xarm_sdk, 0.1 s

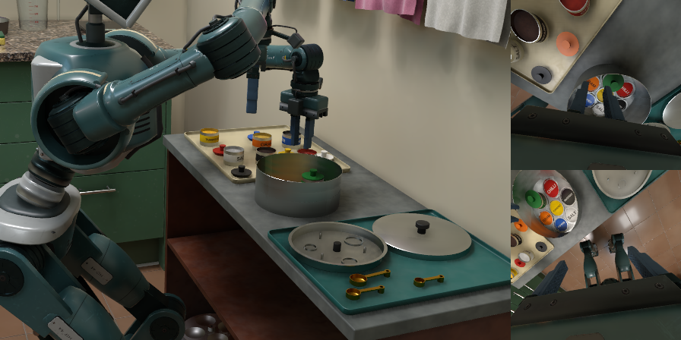R 352 8 1038, 0 0 -100, 0 -100 0, 110. L 478 230 880, 1 0 -100, 79 -62 1, 27. Base. Camera 353 -1499 1441, 1 94 -35, 100 1 6
right.set_servo_cartesian([352.3, 8.3, 1038.5, -179.9, 0.0, -0.1])
right.set_gripper_position(850)
left.set_servo_cartesian([477.9, 230.0, 880.3, 179.3, -0.4, 51.9])
left.set_gripper_position(210)
base.move(0.0, 0.0, 0.0)

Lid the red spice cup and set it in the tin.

right.set_servo_cartesian([352.3, 8.5, 1038.5, -179.9, 0.0, -0.1])
left.set_servo_cartesian([442.0, 267.4, 873.2, 179.6, -0.2, 51.9])
base.move(0.0, -0.1, 0.0)
